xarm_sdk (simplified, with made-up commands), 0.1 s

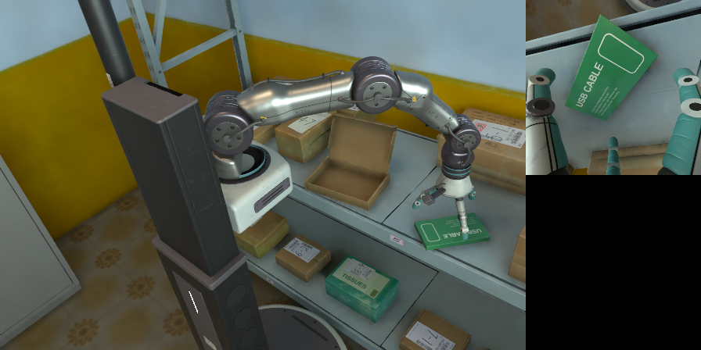R 391 -340 49, 0 0 -100, 66 75 0, 119, tips 0 -78 118, 69 40 116, -69 40 116. Camera -415 -660 845, 50 62 -60, 69 -71 -15
arm.set_servo_cartesian([391.3, -339.5, 49.4, -180.0, 0.2, 138.4])
arm.set_gripper_position(850)
arm.move_thumb(0.0, -78.4, 117.8)
arm.move_index(68.8, 39.7, 116.5)
arm.move_middle(-68.8, 39.7, 116.5)

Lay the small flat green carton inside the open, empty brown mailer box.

arm.set_servo_cartesian([392.4, -338.3, 26.1, -179.8, 0.2, 138.4])
arm.move_thumb(0.0, -75.2, 119.2)
arm.move_index(65.3, 37.7, 118.9)
arm.move_middle(-65.3, 37.7, 118.9)
